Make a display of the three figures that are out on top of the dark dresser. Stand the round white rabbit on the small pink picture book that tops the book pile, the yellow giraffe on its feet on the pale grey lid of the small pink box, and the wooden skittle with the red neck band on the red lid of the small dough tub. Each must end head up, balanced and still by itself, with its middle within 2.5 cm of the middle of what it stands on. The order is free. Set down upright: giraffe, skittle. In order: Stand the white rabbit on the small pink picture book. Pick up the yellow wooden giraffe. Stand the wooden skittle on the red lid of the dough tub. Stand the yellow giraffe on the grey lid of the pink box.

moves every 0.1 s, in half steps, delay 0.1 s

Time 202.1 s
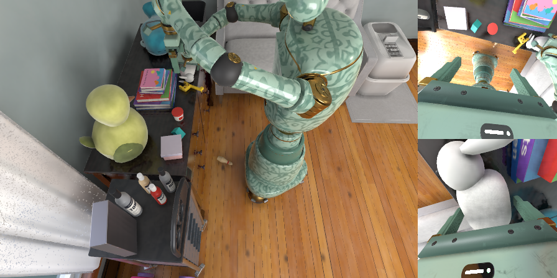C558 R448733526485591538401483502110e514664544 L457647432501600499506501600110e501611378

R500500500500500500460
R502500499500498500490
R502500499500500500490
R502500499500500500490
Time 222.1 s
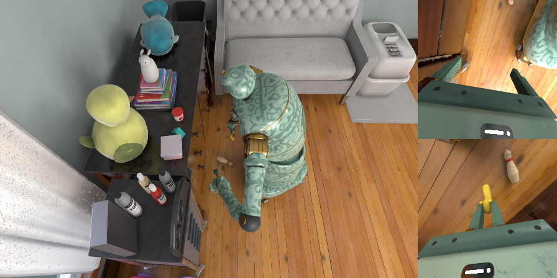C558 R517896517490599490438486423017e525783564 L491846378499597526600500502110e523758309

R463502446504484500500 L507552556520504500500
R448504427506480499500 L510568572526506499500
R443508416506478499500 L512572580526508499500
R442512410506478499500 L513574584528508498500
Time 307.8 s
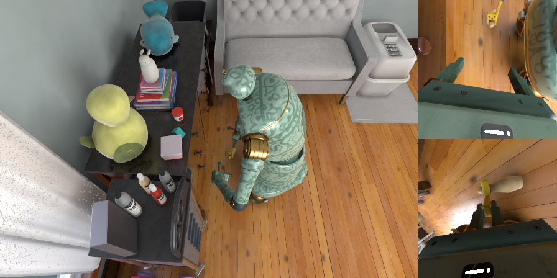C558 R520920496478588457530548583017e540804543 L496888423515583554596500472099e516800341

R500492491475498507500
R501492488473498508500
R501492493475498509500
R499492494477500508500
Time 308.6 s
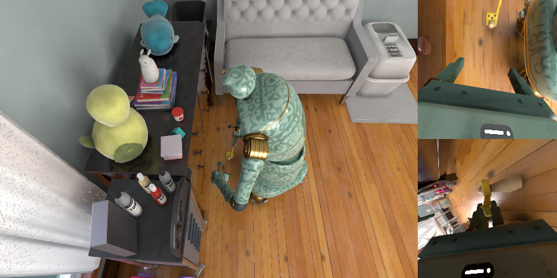C558 R519917495471567432522574563017e532808533 L497888423515583554596500472099e516800342

R498490496493500503500
R499492498495500502500
R499494498495500502500
R498494496
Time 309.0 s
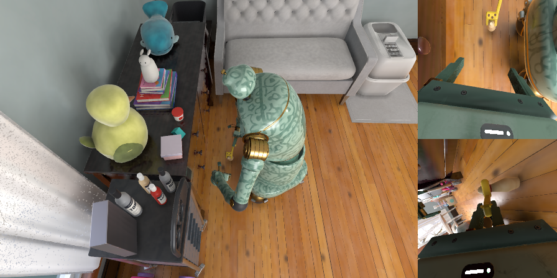C558 R519915494469562428521578559017e533809531 L497888423515583554596500472099e516800342

R498494496496500502500
R498492496
R500492496
R497492497498500501500
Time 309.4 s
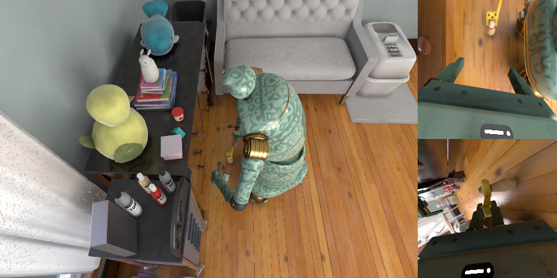C558 R519914493469560426520580557017e533809530 L497888423515583554596500472099e516800342

hold
R499494498
R499494498
hold
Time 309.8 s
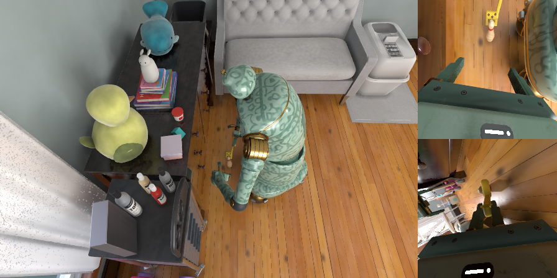C558 R519913493469560426520580556017e532808532 L497888423515583554596500472099e516800342

R500496500
hold
hold
hold
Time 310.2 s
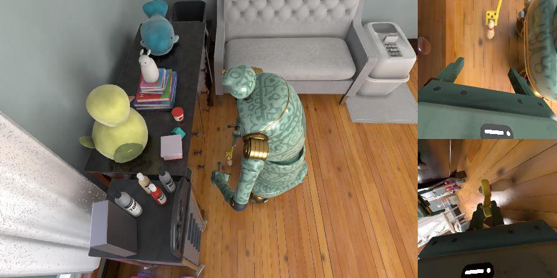C558 R518913493469560426520580556017e532808533 L497888423515583554596500472099e516800342

hold
hold
R502500499
R502502499
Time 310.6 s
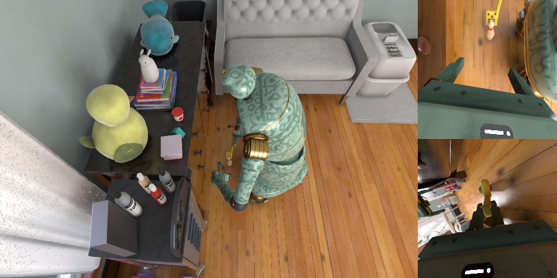C558 R518913493469559426520580556017e532808533 L497888423515583554596500472099e516800342

R502502499499500503500
R500502500500500504500
R501502497502500504500
R502504499503500503500
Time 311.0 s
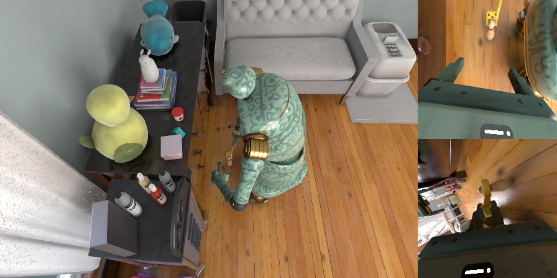C558 R519913492468559426518581556017e533809531 L497888423515583554596500472099e516800342

hold
R502500499503500501500
R504500498503500501500
R504500500504500500500
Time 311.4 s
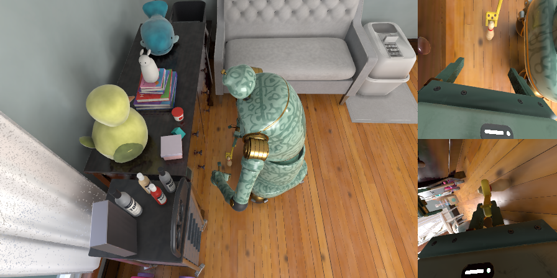C558 R519914492467560427517579558017e533809531 L497888423515583554596500472099e516800342

R506502499
R504500500504500498500
R505500502504498498500
R503500503504500498500
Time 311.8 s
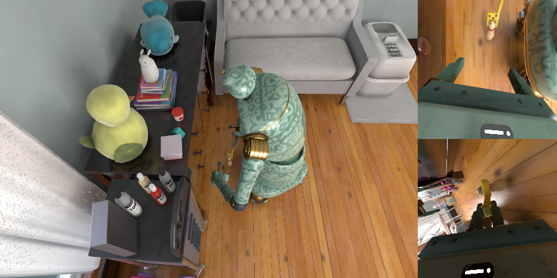C558 R520914492468563429518578560017e533808533 L497888423515583554596500472099e516800342

R503500501502500499500
hold
R500498500
hold
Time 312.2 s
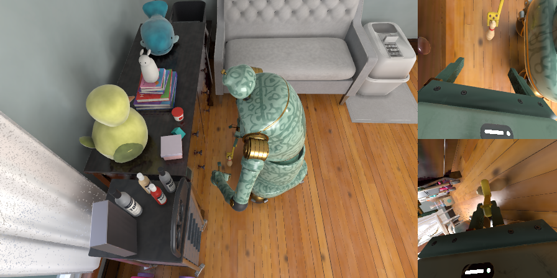C558 R521915493468564430518576562017e533807534 L497888423515583554596500472099e516800342

hold
R501498502
R501496506
R500494511
R503494516
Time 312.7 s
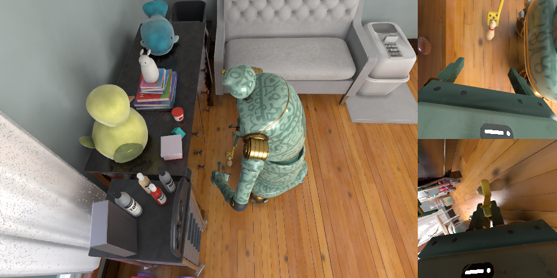C558 R521914493469564430518576562017e533807535 L497888423515583554596500472099e516800342

R504492524
R504488529
R503486536
R505482540502500499500
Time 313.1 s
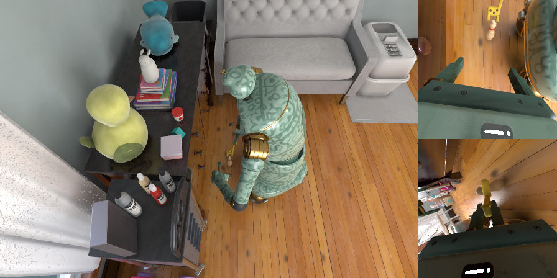C558 R521913498468564430518576562017e533805539 L497888423515583554596500472099e516800342

R505462540510496498500
R503440536515490495500
R501430526520484495500
R499432513524478496500
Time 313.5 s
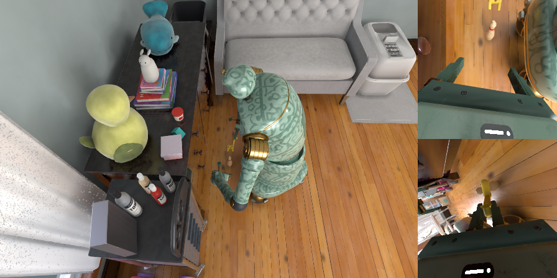C558 R522905507472570434518571568017e531795553 L497888423515583554596500472099e516800342

R492444497526472499500
R486456482523470503500
R482466471520470504500
R481474471518472505500e569504502
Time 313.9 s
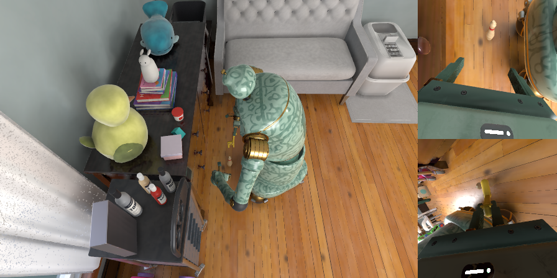C558 R521893507484582445504557582017e534782566 L497888423515583554596500472099e516800342

R477478473518472505500
R470480467518472507500
R470480463519470509500
R473482459517468510500
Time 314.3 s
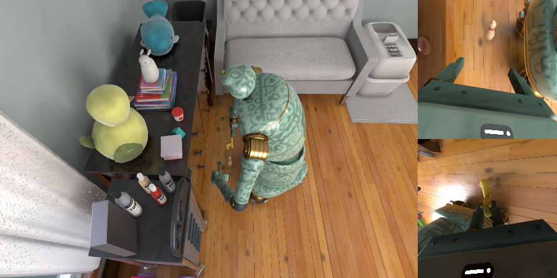C558 R516888500492588454483545588017e543784566 L497888423515583554596500472099e516800342

R474484457517466508500
R480488454514464507500
R486490454510464507500
R490492454508464507500
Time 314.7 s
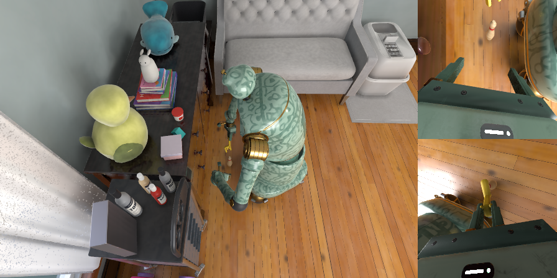C558 R510885492496593463461533586017e539789561 L497888423515583554596500472099e515800342

R494492452506464508500 L504500505505498498491
R494494452506464508500 L513504514515492495500
R495494454505464511500 L518506520524488494491
R495496454503464512500 L518506520528486494500
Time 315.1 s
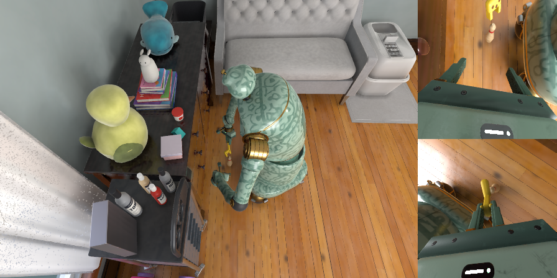C558 R508883480501595468434525571017e534795555 L498889424515580558597500475090e516800342

R495496454503464512500 L515504519529486496491
R497496453503464512500 L517506519527486497500
R497496453503464512500 L518506520527486497491
R494496452501464513500 L517506519527486497500
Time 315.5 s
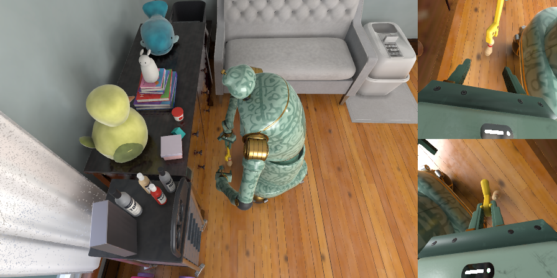C558 R507883470501596471415516551017e529799548 L501890429511565575599500485073e524803344

R495496454501464513500 L515504515522488499500
R495496454501464513500 L508500507511492500500
R497498453501464513500
R497498453501466513500
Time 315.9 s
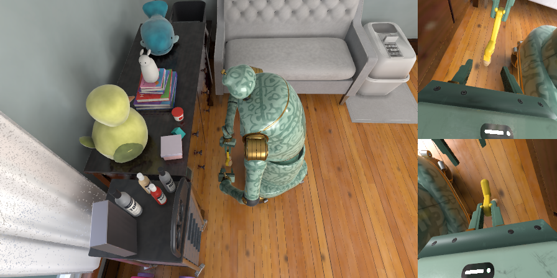C558 R506882461500596472405508529017e523803540 L504891432506553584600500493064e532807350

R498498461500474511500e476506471
R499498483500486504500
hold
R502498499
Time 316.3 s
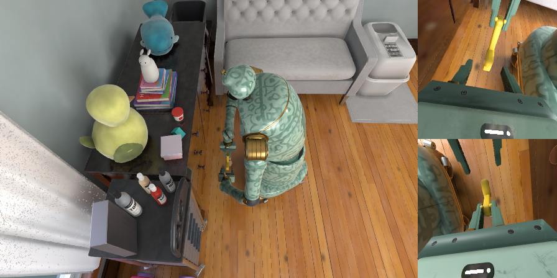C558 R505882453498596473400500506017e519804534 L504891432505553585600500494064e532807350

hold
L493500508
L475500522
L470504535
